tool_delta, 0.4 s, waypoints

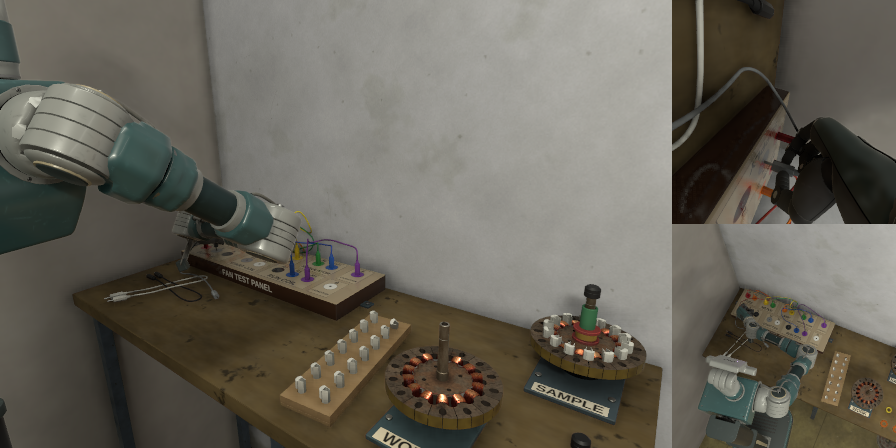R -352 374 1148, 47 49 73, -85 2 53, 2, tips 17 34 107, 18 57 108, 6 45 62, -11 43 56, -22 42 51. Base. Camera 439, -1 28 96, 100 3 0

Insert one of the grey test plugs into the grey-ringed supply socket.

R504500503500500500499t501508496i502492496m500500501r500500500l500500500 B500500500
